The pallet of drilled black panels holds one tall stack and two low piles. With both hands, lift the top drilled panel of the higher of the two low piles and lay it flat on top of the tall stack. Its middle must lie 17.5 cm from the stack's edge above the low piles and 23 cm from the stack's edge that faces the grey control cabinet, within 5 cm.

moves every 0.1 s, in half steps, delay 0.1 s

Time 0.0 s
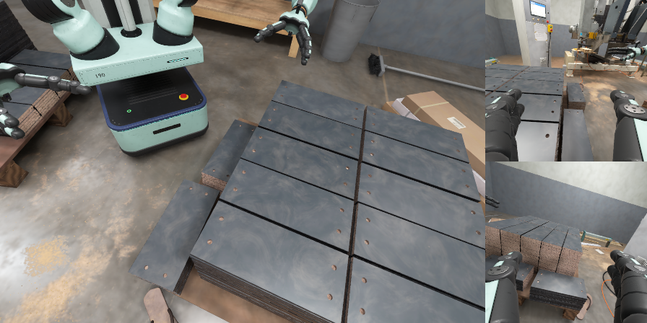C554 R400591350593519468472481406152t500408677i515590678m485590678e319500414 L544595446463523410407487535152t500592677i515409678m485409678e516508519

hold
R506506492499502503500t500504500i500497500m500497500 L491500493505498502500t500496500i500504500m500504500
R514518480498504505500t500507500i500493500m500493500 L479502482512496504500t500493500i500508500m500508500
R525532468498506507500t500510500i500490500m500490500 L463502468520494508500t500490500i500510500m500510500
R533542456500510511500t500510500i500490500m500490500 L451506458529490509500t500490500i500510500m500510500
R535548449500514513500t500509500i500490500m500490500 L444508450533488510500t500491500i500510500m500510500
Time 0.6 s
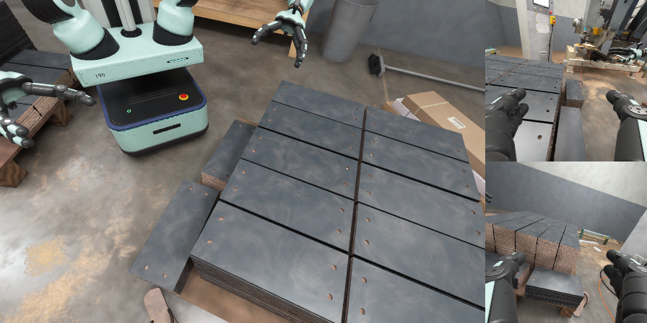C554 R406598342590525463468478408135t500420677i515578679m485578679e322503409 L535596438466536413407476526135t500580677i515422678m485422678e509502517

R537548449503514514500t500507500i500490500m500490500 L441510447533486510500t500493500i500510500m500510500
R537550449507516513500t500506499i500490499m500490499 L442514444533486510500t500494500i500511500m500511500
R536550447508516512500t500506499i500490499m500490499 L441516442534486507500t500494500i500511500m500511500
R536550447510516511500t500506500i500489500m500489500 L441522440534484505500t500493500i500511500m500511500
R536548447512518511500t500507500i500489500m500489500 L438526439533482503500t500493500i500511500m500511500
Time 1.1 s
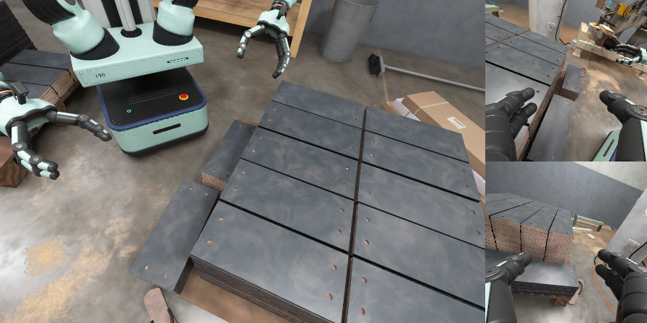C554 R416612328581537454458481411109t500430677i515562678m485562678e332510398 L520602423474559423407463504109t500569677i515438678m485438678e497494516

R537550449512518511500t500508500i500489500m500489500 L439530436532482501500t500492500i500511500m500511500
R535552449514518510500t500509500i500489500m500489500 L438534433532480499500t500492500i500511500m500511500
R535552448516518509500t500509500i500489500m500489500 L438542431529478498500t500491500i500512500m500512500
R535552448518516509500t500509500i500488500m500488500 L439546428527476497500t500491500i500512500m500512500
R535552449519516506500t500509500i500488500m500488500 L441552428526476495500t500491500i500512500m500512500
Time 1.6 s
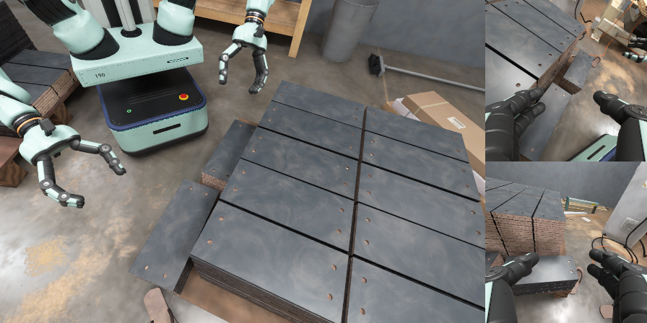C554 R426626314571550449447490416079t500443677i515545678m485545678e345517389 L503614404487578439409466476079t500557677i515455678m485455678e490492503

R535552449519518506500t500509500i500489500m500489500e545536471 L443554429521476495500t500491500i500510500m500505500
R535552448517518507500t500509500i500495500m500495500 L446558430516474492500t500491500i500505500m500505500
R535552448518516504500t500510500i500496500m500496500 L451564432514472491500t500490500i500504500m500504500
R535554448518516502500t500511500 L455562439510474492500t500489500
R533554448518516502500t500502500i500497500m500497500 L462556447506478494500t500499499e491538427
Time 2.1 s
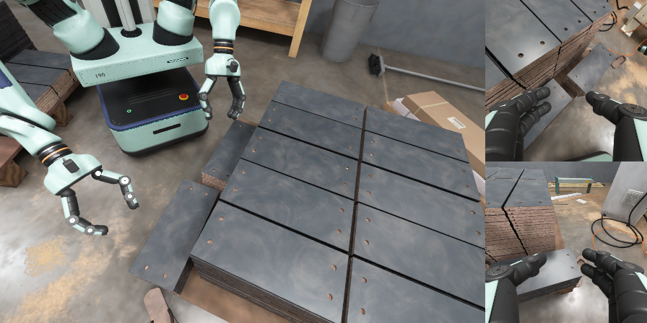C554 R435642300561561449435501424056t500458677i515537678m485537678e356530381 L490630386505586449416476452057t500542677i515464678m485463678e482498477

R536552451515514501500t500508499i500492499m500492499 L472552450504478492500t500494499i500506499m500507499e499542430
R531554449515512499500t500502500i500499500m500499500 L468556445501478491500t500497500i500500499m500501500e499550426
R533554450514512497500t500503500i500499500m500499500 L468568445497474492500t500498500i500501500m500501500e497562418
R531556449513512495500t500501500i500503500m500503500 L464574440493472492500t500497500i500497500m500498500
R533556450511510494500 L468580439491470493500t500498500
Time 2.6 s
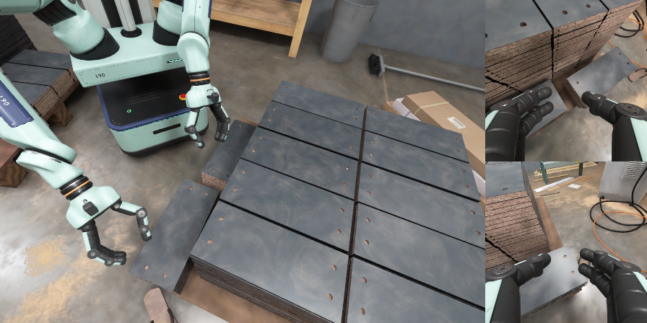C554 R444655288557567452428512432050t500461676i515534678m485534678e357551371 L483646373521585452427481435052t500540677i515465678m485465678e479513455

R531556449508510493500t500501500i500502500m500502500 L471584440488470491500
R530552451507508491500 L473582446485472493500
R527550457506506492500 L476576451483476495500
R519542464504506492500 L484562461485480495500
R516530473500504494500 L488546472488484496500
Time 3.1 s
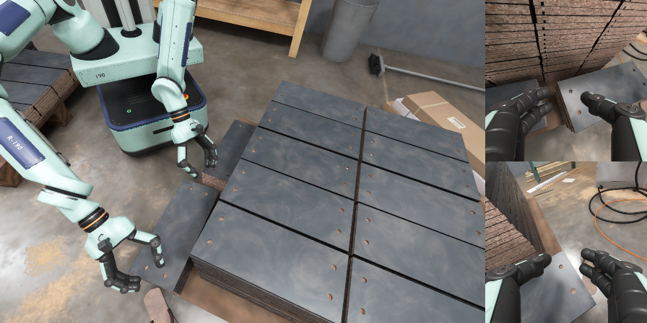C554 R452670276558566453424522438051t500462676i515536678m485536678e356582367 L477668359539578450444476420051t500538677i515464678m485464678e469535435

R509516482498502494500 L494526483491490499500
L499512492496496499500
hold
hold
hold
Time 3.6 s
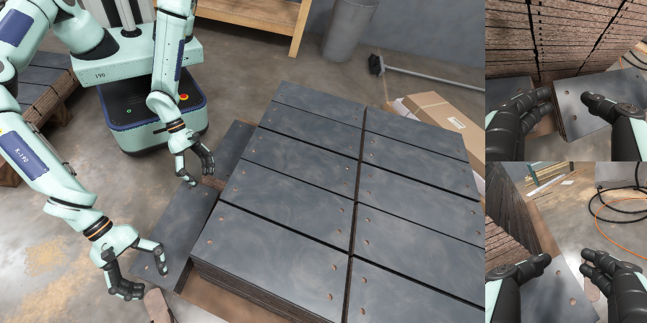C554 R452671274559565452424523439051t500462676i515536678m485536678e357588367 L476670357541576449447474419051t500538677i515464678m485464678e466540432

hold
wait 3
R501522497 L497522499
R501546496500498500500 L493546498500498500500
R499554498 L495552498
R500538500e511532507 L497538497
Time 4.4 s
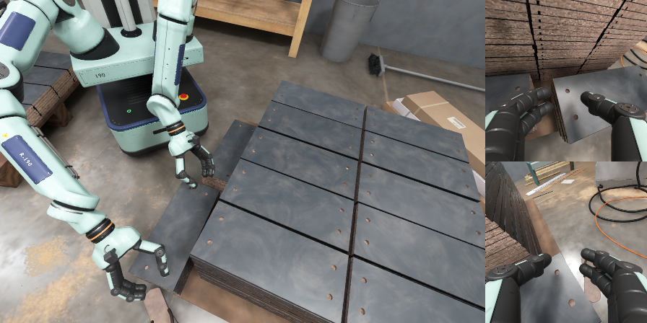C554 R452678274559565453425523438051t500462676i515536678m485536678e358597368 L475677357541576450448475419051t500538677i515464678m485464678e465546429

R502524506 L497524492
R504518511 L494518489
R507508519 L493508481
R511502526 L492502477
R512498528 L491498474
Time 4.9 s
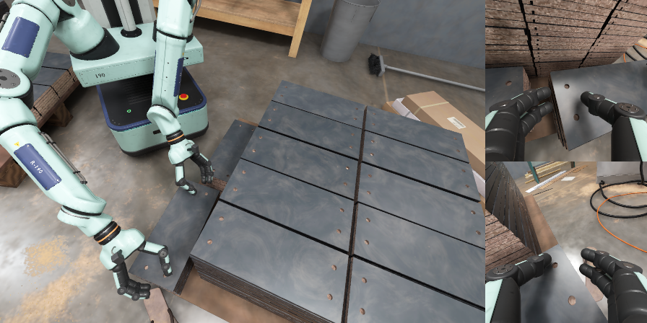C554 R453683277559565452425523438051t500462676i515536678m485536678e360595368 L474682354541576450448475419051t500538677i515464678m485464678e463551427

R509498526 L489498474
R509502525 L490498478
R509504520m500490499 L491498482m500510499
R508500516m500485498 L495496487m500515499
R509496514m500481498 L494490489m500519498
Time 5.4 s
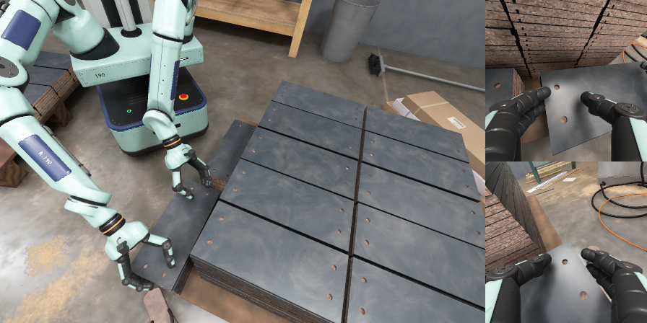C554 R454682281559564452425522437058t500462676i515536678m485550679e362587368 L473682349542576451448476418058t500538677i515464678m485450679e461552426

R508484510m500478497 L494476489m500522498
R508466510m500475496 L494460489m500526497
R508446510m500472495 L495442491m500528496
R507442508m500470494 L495436493m500531495e507452519
R510460509m500468493 L495452491m500533494e509468514
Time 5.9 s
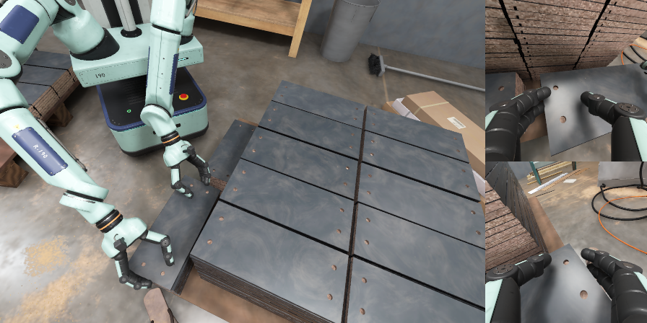C554 R454672281559564451425522437057t500462676i515536678m485547679e361578367 L473672350542576451448476418058t500538677i515464678m485451679e462544429

R510484511m500468492 Lm500535493
Rm500467492 Lm500536493
Rm500466491 Lm500538492
Rm500465491 Lm500539491
Rm500464490 Lm500539490
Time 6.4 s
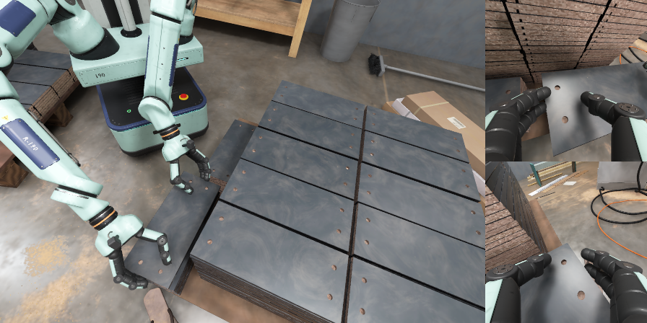C554 R454670280559564451425521437055t500462676i515536678m485544679e360577367 L473670350542577451448476418056t500538677i515464678m485454679e463543430

R514494516m500463489 L491484486m500540489
R512472517m500462489 L489462487m500541489
R512446517m500461488 L487436488m500542488
R510422518m500461487 L485412488m500542488
R512408521m500461487 L485400488m500542487
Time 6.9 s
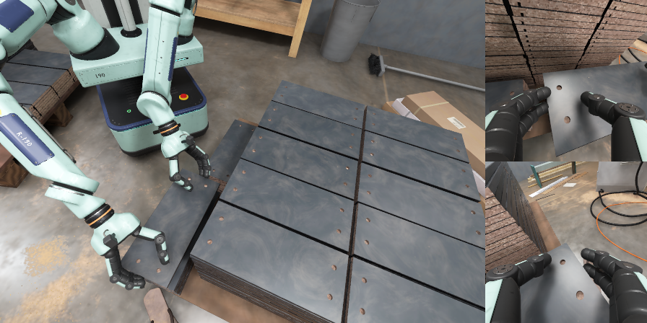C554 R453660280559564451425521437054t500462676i515536678m485541679e358569368 L473660351542577451448477418054t500538677i515464678m485459678e463534433

R514400521m500460486 L487394488m500542487
R520402521m500460486e497428516 L495394487m500542487
R527404522m500459485 L504396486m500542486
R536406523 L518398485m500542486
R545416525506502498500m500459485 L536408483495504504500m500542486
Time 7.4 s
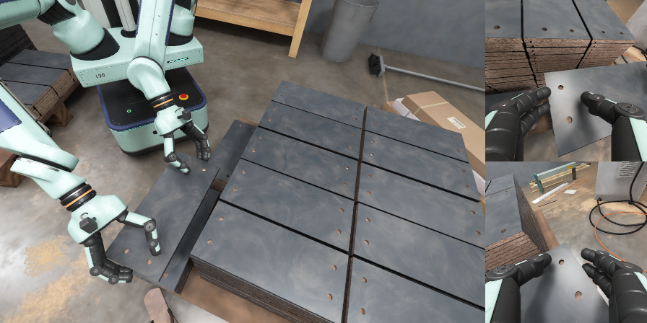C554 R454634280559564451425521437053t500462676i515536678m485539678e355552371 L476635352542577451448477418053t500538677i515464678m485462678e466518445

R554426528m500459485 L553422481495506504500m500542486
R559440528506502498500m500459485 L567436479494506502500e555480536
R563452529505504496500 L572446477494506502500
R570462530 L578460475495506504500m500541486
R573470532m500460484 L580468474495508504500
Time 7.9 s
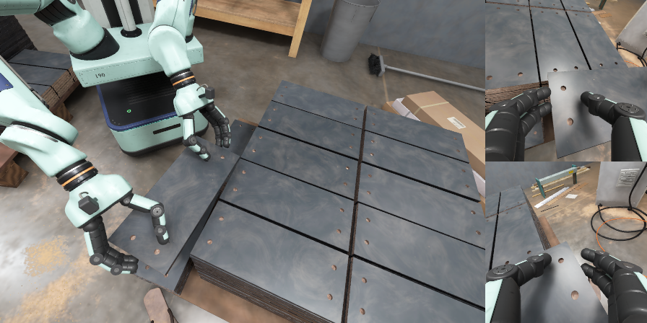C554 R465620283558564450424521439052t500462676i515536678m485537678e363545375 L497620350540577450444477420051t500538677i515464678m485464678e480513455

R573480532506504498500 L582476473494508502500
R575484533m500460485 L581480471494508502500
R578486534 L579484472495506504500m500538486
R578492534505502496500e564496520 L579488470495506504500m500537486
R578494536505504496500e567498521 L579492470495508504500
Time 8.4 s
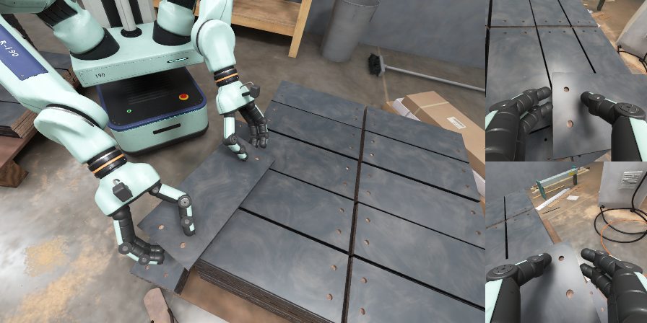C554 R477617286557565449423521440050t500462676i515536678m485534677e376545378 L521617348538577448441477423050t500538677i515464678m485466678e494517459

R580496535m500464486e562504520 L578496468495508504500m500536487
R580500535 L577496466493508505500m500535487
R583502537502502495500m500465487 L575500465493508505500m500534487
R583502538 L575502465495506504500m500533488
R583504538503502497500m500466487 L574504463495506504500
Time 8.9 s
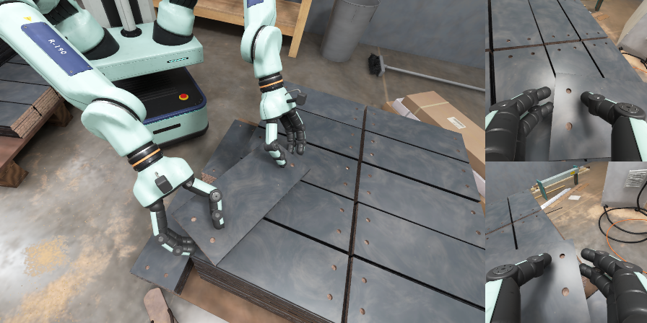C554 R492618290555565448421521442050t500462676i515536678m485533677e390548382 L547618343534577446436477427050t500538677i515464678m485467677e510530461

R583508538503504497500m500467488 L571508462495508504500m500532488
R584512540 L570510463493508505500m500531489
R579514538 L558514465493506505500
R570516535504500494500m500468489 L544516468495504504500m500530489
R559518530504502494500 L528518471495504504500m500530490
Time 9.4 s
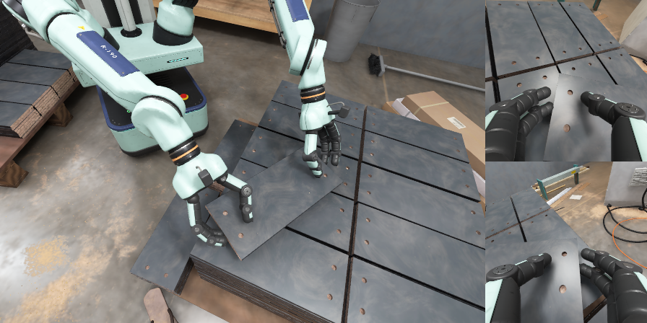C554 R508622295554565447420520444050t500462676i515536678m485533677e403557387 L571622339531577444432477430050t500538677i515464678m485467677e520551458

R550520529m500469490 L515518476
R536518523 L502518480m500529490
R525514517m500470490 L492516484m500529490
R518512515 L487512488
R515508512m500471491 L486508490m500528491
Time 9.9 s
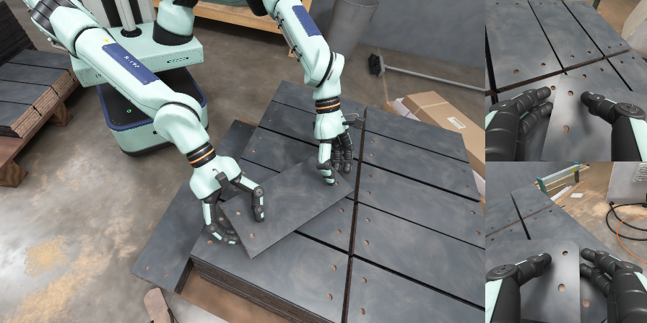C554 R513627297553566447419521445050t500462676i515536678m485533677e407562388 L579627337530576443431476432050t500538677i515464678m485467678e521560456

R510504509m500472491 L487504492m500527491
R505506507m500474492 L492506494m500525492
R503506508m500476493 L492506496
R502506506m500480494 L494506496m500520494
R503506503m500484495 L494504496m500516495
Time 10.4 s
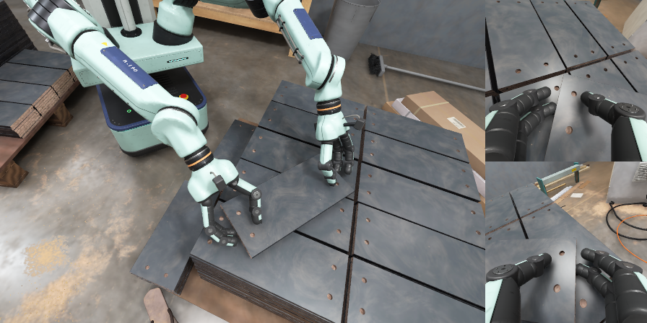C554 R511628296554565447419522445045t500462676i515536678m485524676e406562387 L581629338530576443431476432046t500538677i515464678m485475675e522561457

R503506503m500487496 L495504498m500513496
R504504505m500491497 Lm500510497
Rm500495499 Lm500507498
Rm500498500 Lm500504499
Rm500500501 Lm500501500
R505502507t500499500i500501500m500504501 L494502496t500501500i500499500m500498501
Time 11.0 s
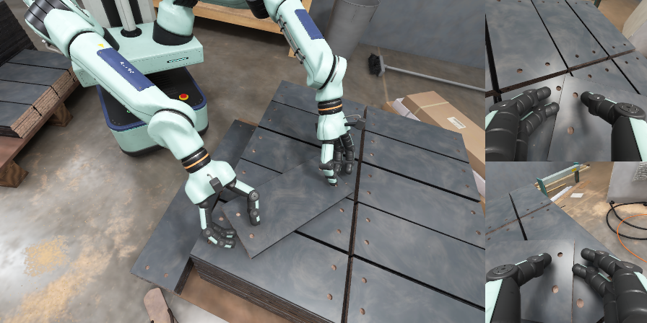C554 R510628296554565447420522445045t500462676i515536678m485523675e405562387 L581629338530576442431475432045t500538677i515464678m485476675e522562457

R499500503t500496500i500505500m500509502 L500498500t500504500i500496500m500493502
R495494498t500492500i500508500m500515502 L506492504t500508500i500492500m500487502
R490484495t500490500i500511500m500520502 L509482507t500510500i500490500m500480502
R489470498t500489500i500511500m500525501 L508470510t500511500i500489500m500477501
R482454504t500489500i500512500m500521500 L502454516t500512500i500488500m500481501
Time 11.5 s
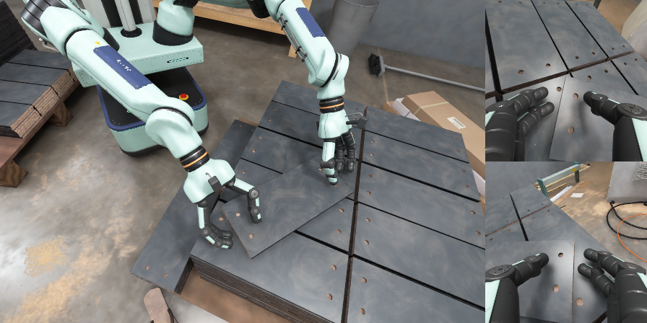C554 R509625296555565447420523445070t500452676i515546678m485544678e403559386 L582625339529576442432474432070t500548677i515454678m485456678e523560459

R477442514t500488500i500512500m500515500e475430509 L495442527t500512500i500488500m500486500
R465432527t500488500i500512500m500511500 L485434541t500512500i500488500m500488500
R457428541t500488500i500512500m500510500 L477430555t500511500i500488500m500489500
R447430548t500489500i500512500m500510500 L473430567t500511500i500488500m500488500
R445436553t500489500i500512500m500511500 L470436570t500511500i500488500m500489500
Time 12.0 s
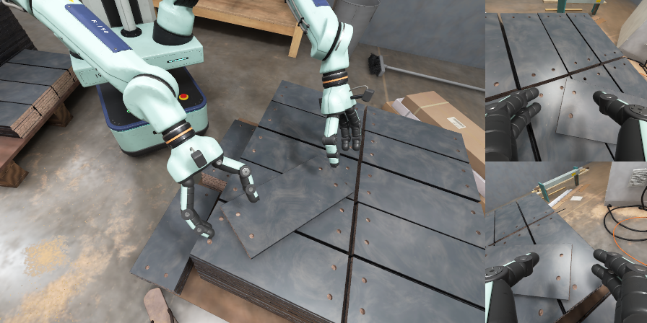C554 R499608304555565447420523445107t500434677i515564678m485564678e393534391 L578608351530575442432474432107t500565677i515436678m485436678e525539473

R446448553t500489500i500511500m500511500 L469450568t500512500i500489500m500489500
R453460546t500489500i500511500m500512500 L470462559t500511500i500489500m500489500
R466474535t500489500i500511500m500511500 L480474545t500511500i500489500m500488500
R479484524t500491501i500511500m500511500 L487484528t500510500i500489500m500488500
R489496510t500489500i500509500m500509500 L494496513t500509500i500491500m500489499
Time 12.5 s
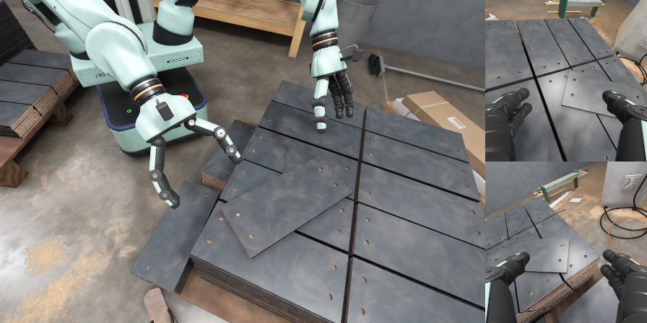C554 R487598314555565447420523445142t500417677i515582678m485582678e384516399 L571598365530576442431474432143t500583677i515418678m485417678e523524487

Rt500493501i500508500m500508500 Lt500509500i500492500m500492500
Ri500505500m500505500 Lt500505500i500495500
Rt500497499 L500500500t500503500
Rt500498499
hold
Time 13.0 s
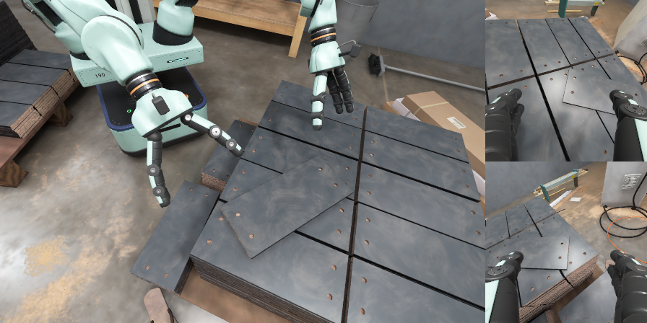C554 R487598315555565448420523445152t500409677i515591678m485591678e384516399 L571598365529576442431474432152t500592677i515409678m485409678e523524488

hold
hold
hold
hold
hold
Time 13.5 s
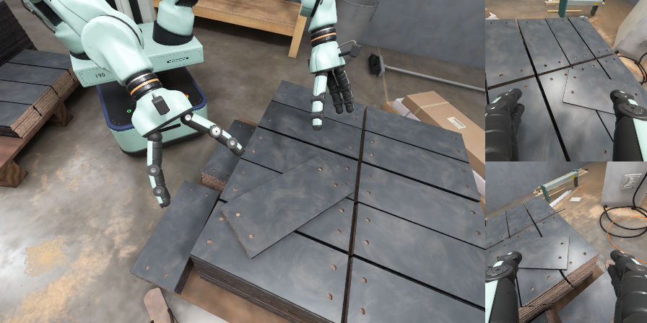C554 R487598315555565448420523445152t500408676i515590678m485591678e384516399 L571598365529576442431474432152t500592677i515409678m485409678e523524488

hold
hold
hold
hold
hold
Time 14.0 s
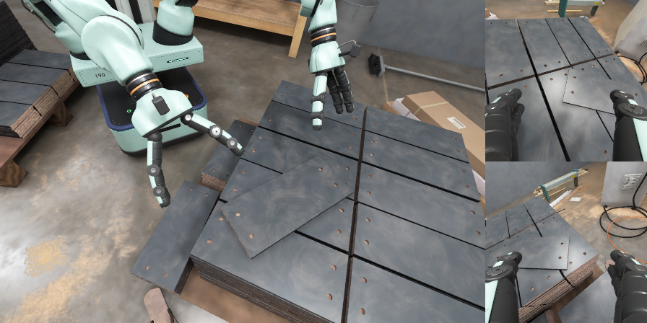C554 R487598315555565448420523445152t500408676i515590678m485591678e384516399 L571598365529576442431474432152t500592677i515409678m485409678e523524488

done
